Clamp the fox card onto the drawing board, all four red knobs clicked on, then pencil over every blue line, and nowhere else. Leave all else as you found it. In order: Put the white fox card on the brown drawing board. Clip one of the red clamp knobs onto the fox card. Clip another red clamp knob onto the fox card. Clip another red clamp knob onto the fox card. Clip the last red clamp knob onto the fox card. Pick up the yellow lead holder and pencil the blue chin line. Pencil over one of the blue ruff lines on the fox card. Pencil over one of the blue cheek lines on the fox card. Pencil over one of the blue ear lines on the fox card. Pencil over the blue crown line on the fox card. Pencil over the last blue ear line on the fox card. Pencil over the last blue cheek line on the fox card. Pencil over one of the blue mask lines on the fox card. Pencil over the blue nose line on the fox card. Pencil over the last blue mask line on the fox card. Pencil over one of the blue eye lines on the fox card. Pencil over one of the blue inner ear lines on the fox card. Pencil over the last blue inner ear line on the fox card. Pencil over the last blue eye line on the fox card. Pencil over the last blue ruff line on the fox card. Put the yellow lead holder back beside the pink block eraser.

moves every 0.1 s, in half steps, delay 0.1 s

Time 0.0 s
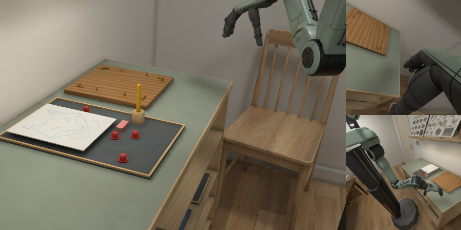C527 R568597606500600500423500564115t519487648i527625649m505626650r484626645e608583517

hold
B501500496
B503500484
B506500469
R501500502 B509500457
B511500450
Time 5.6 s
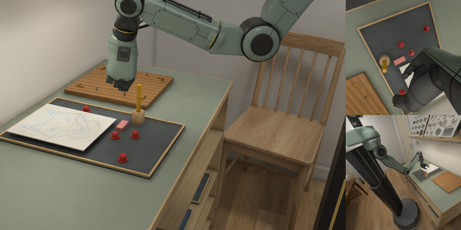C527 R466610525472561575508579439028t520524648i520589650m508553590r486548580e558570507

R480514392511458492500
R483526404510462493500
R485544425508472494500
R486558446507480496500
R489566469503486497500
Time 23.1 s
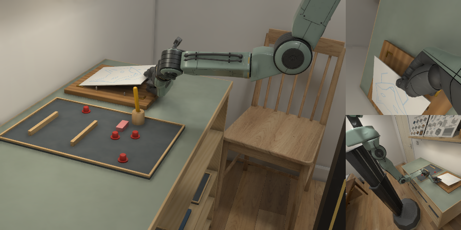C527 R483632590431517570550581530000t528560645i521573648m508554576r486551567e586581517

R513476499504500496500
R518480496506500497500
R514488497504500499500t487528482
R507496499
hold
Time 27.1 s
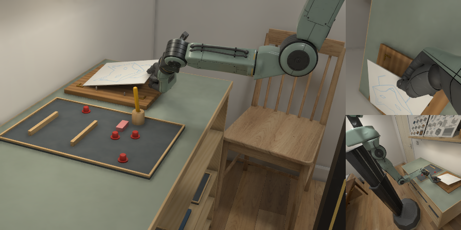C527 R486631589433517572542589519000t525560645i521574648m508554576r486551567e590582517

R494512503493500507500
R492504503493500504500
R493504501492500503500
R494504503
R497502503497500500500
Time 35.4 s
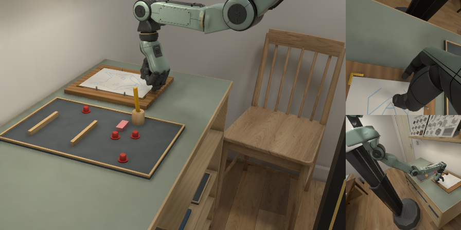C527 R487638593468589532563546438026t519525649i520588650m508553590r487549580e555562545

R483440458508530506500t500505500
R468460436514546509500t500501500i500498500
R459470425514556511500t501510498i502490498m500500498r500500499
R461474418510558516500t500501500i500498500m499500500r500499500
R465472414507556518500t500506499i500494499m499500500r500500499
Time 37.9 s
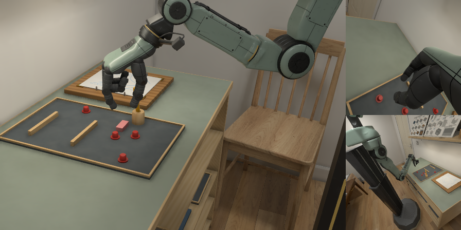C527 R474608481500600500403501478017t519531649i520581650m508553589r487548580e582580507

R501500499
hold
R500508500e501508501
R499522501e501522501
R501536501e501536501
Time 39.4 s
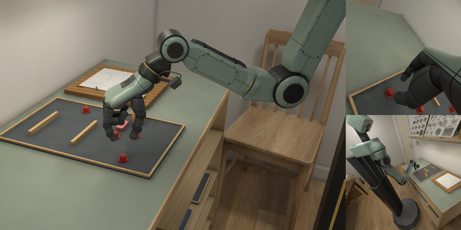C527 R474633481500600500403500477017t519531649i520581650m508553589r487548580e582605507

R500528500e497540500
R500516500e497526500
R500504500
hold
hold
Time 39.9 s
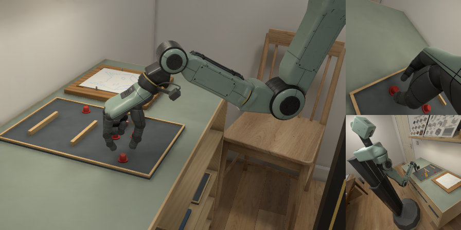C527 R474637481500600500403500477017t519531649i520581650m508553589r487548580e582610507

hold
R501524501t500503500i500498500
R503544503t500506500i500495500
R501540501
R500524500t500505500i500495500
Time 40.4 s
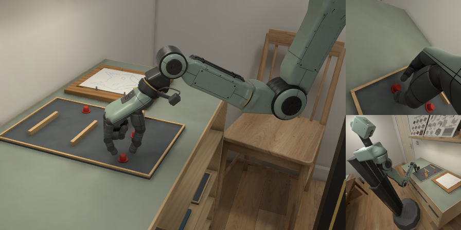C527 R475643481501600500403501477012t519535649i521579650m508553589r487548580e584611507

Rt500505500i500495500
R500504500t500505500i500495500
Rt500505500i501495500
Rt500502499i500497499r500500499
Rt501507498i501493498m500500498r500500498
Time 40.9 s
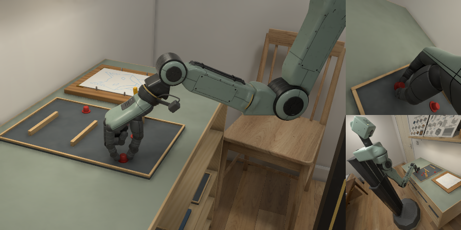C527 R474646481500600500403500477004t519540649i521574651m507553589r487548580e584611507

R500494500t501512496i502488496m501500496r500500496
R501458501t501513496i502488496
R499418507499502501500t501514496i502487496m500500496r500500496
R497398525500510500500t502513496m500500496r500500497
R494396548500518500500m500500496r500500497
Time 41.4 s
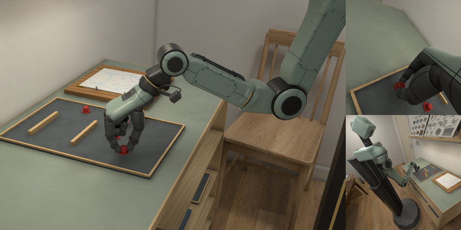C527 R474634482500600500402500479003t519541649i521572650m508553584r487548575e580610507

R491416576500526500500m500500496r500501497
R490438600500534497500
R488460616500540497500m500500496r500501497
R487472623501542499500
R488476624503542500500m500500497r500501497
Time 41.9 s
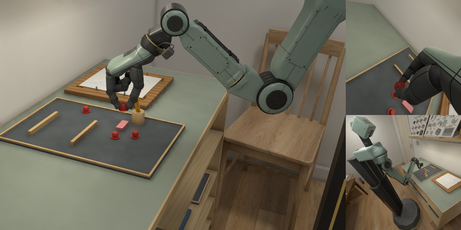C527 R472616507500600499400500509003t519541648i521572650m508553578r486550571e573607512

R488476622503542500500
R488478622501544499500
R488478624501544499500m500501499r500501499
R488476624503542500500
R488478622503542500500
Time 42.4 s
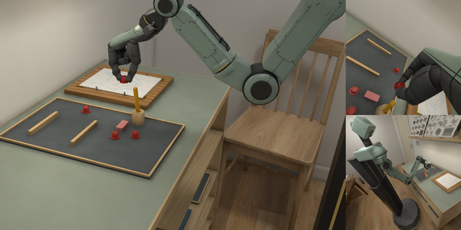C527 R469609540500600499412501547003t519541648i521572650m508554576r486551568e564603520

R490482620503542500500
R488488616503540500500
R490510603501536501500
R493534586501530501500
R496554561503522500500
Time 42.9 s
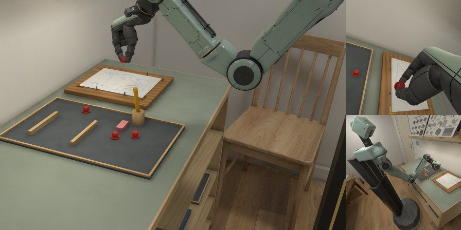C527 R466609570500600499434501575003t519541648i521572650m508554576r486551568e558599529

R497564537503514500500
R499568518
R500564511501504501500
R501560504
R501552501
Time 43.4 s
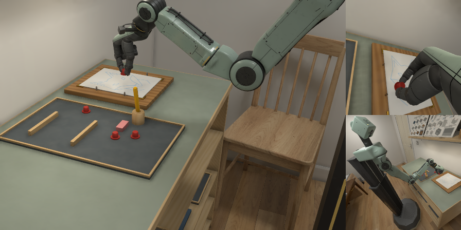C527 R466626578500600499441501581003t519541648i521572650m508554576r486551568e562601529

R500530500
R500510500
hold
hold
R501516493
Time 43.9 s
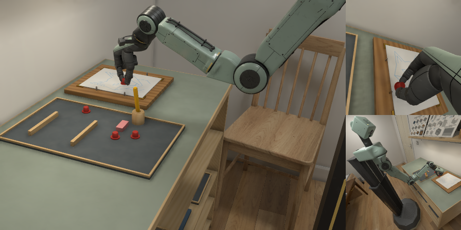C527 R466631578500600500441500581003t519541648i521572650m508554576r486551568e564602528

R501532487
R501532490
R500524497
R500520500t503512497
R500514500
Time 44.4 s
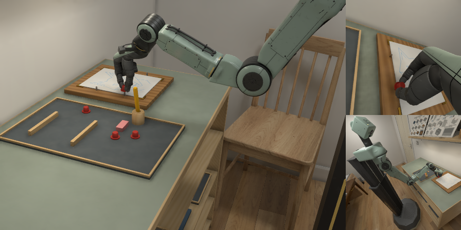C527 R466638576500600500441500581003t519541648i521572650m508554576r486551568e566603527

R500508500
R501504499
hold
hold
R500508500t503515495i503484495
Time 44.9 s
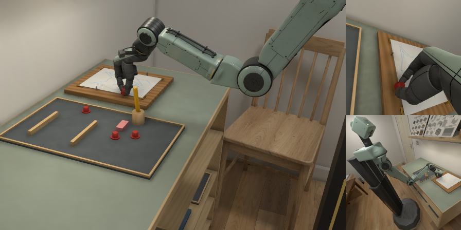C527 R466640576500600500441500581003t520541649i521572650m508554576r486551568e566603527

R500516500t504521493i504478492
R501522499t504522492
R501528499i503477491
R501536499
R501542499t503523492
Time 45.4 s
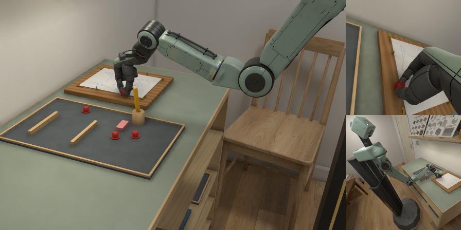C527 R466642576498600501441498581003t519541648i521571650m508554576r486551568e567604527

R503544497
R503542497
R501528496
R503514497
R501502499
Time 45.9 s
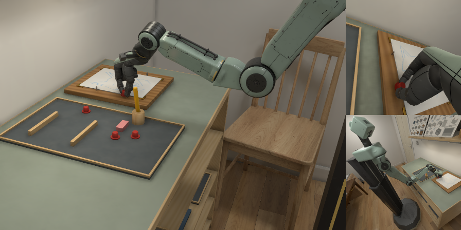C527 R466642576498600501442498581003t519541648i521571650m508554576r486551568e567604527

R501492499
R501490499
hold
hold
R501494499t501511497i502488497
R500488497t500499500i500499500
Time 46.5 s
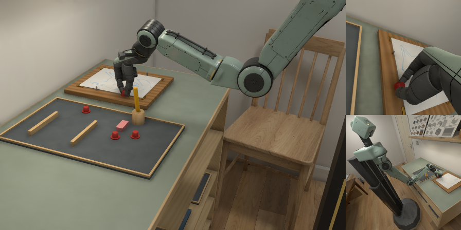C527 R466641576500600500441500581002t519542648i521572650m508554576r486551568e567604527

R500452494500498500500i500500499
R500414486500494500500t500499500i500499499
R500406455500482500500t500497500i500502500m500499502r500499502
R500420421500468500500t500494500i499506500m500501505r500498506
R499438397500456497500t501491500i499509500m500499505r500499506
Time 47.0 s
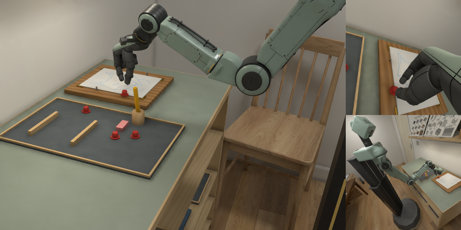C527 R466624569499600500434499575005t519540648i521574650m508554577r486551569e565603525

R499456383500450497500t500492500m500499509r500499507
R500464378499448499500t500495500m500499505r500499506
R500466378497448500500t500498500m499501504r500499505
R500468378497450500500m499500503
R500476381499450499500m500500503
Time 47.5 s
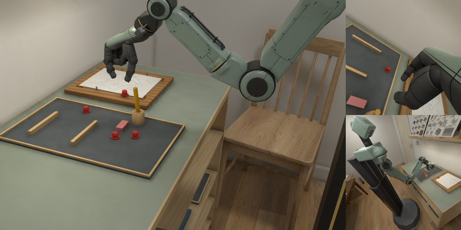C527 R466612537499600501407499537018t519531648i520582650m508553586r487549579e566604518

R500500390499454499500
R499526405497460500500m500500502
R500554429497470500500
R502572456497482500500
R501578476497490500500
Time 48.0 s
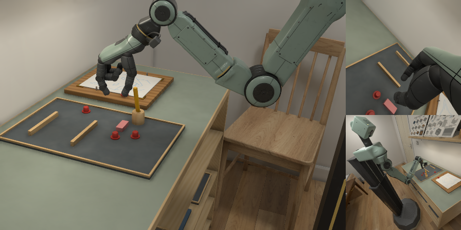C527 R466618512500600501400500502018t519531648i520582650m508553589r487549579e570606513

R500576489
R501572496500498500500
R501562499
R500538500
hold
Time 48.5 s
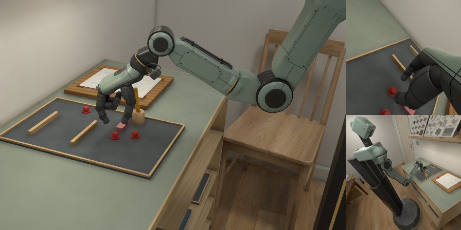C527 R466637510501600500400501499018t519531648i520582650m508553589r487549579e577609513

hold
hold
R501522501t500501500i500499500
R501542501t500504500i500495500
R501538501t500504500
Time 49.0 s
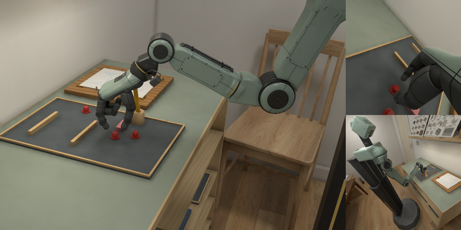C527 R466642510500600500400500499016t519532648i520581650m508553589r487549579e578609513

R500524500t500504500i500495500
R500512500t500504500i500495500
Ri501495500
Rt500503500i501495500
Rt500504500i501495500
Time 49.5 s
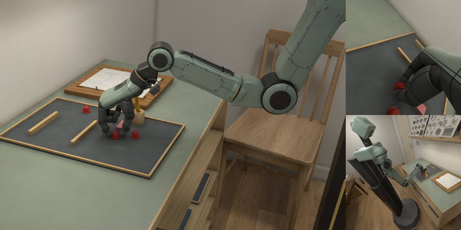C527 R466645510500600500400500499006t519537649i521573650m508553589r487549579e579610513

Ri500495500
R500494500t500502499i500497499
R499468507500502500500t501507498i501493497m500500497r500500498
R493442521500506500500t501512496i502488495m500500496r500500496
R480446554500518500500i502489496
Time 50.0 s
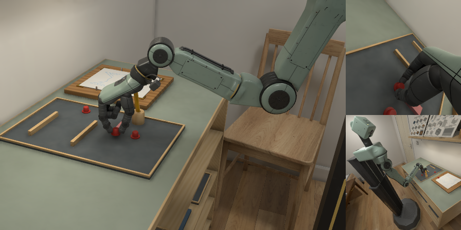C527 R465639512500600500400500501004t519538648i521570650m508553587r487549577e577609513

R470464586500532500500t501513497i502489497m500500496r500500497
R464480603500538500500t501512497m500500496r500500497
R463486607500538500500m500500496r500500497
R463488610500538500500m500500496r500501497
R463488610501540499500m500500496r500501497
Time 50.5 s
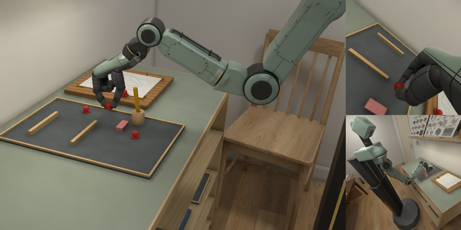C527 R456632540500600499406500534003t519539648i522571650m508553581r487549572e565604520

R463488610503540500500
R463488610501538501500m500500497r500501497
R463490610501538501500
R463488610503540500500m500501498r500501498
R463488607503540500500
